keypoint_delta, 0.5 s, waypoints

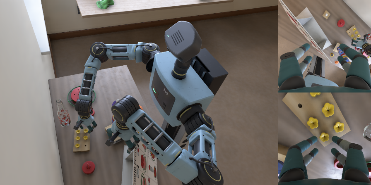R -198 1120 625, 0 100 0, -88 0 48, 35, tips 18 -25 131, 19 26 131, -19 25 131, -19 -25 131. L 11 754 369, 0 100 0, -81 0 58, 72, tips 19 44 131, 19 -44 131, -19 -44 131, -19 44 131. Base. Camera 1162, 8 77 63, 99 -10 0

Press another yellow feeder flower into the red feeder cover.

R500511501487499506513499492t500511500i500488500m500489500r500511500 L500500500504500498497500503t500500500i500500500m500500500r500500500 B500500500
